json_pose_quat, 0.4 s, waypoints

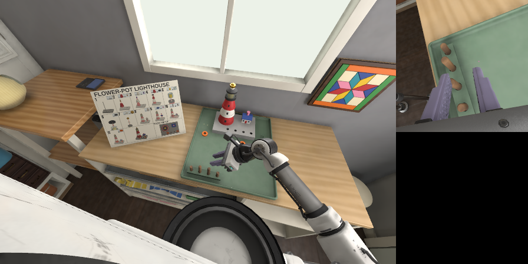R 559 57 122, 0 68 -74, 100 -5 -4, 30. Base. Camera 242 24 697, 60 20 -78, 32 -95 0
{"arm": {"position": [0.559, 0.057, 0.122], "rotation": [0.265, -0.679, -0.638, -0.248], "gripper": 0.030}, "base": [0.000, 0.000, 0.000]}

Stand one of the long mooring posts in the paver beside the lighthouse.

{"arm": {"position": [0.534, 0.067, 0.120], "rotation": [0.277, -0.624, -0.685, -0.254]}}
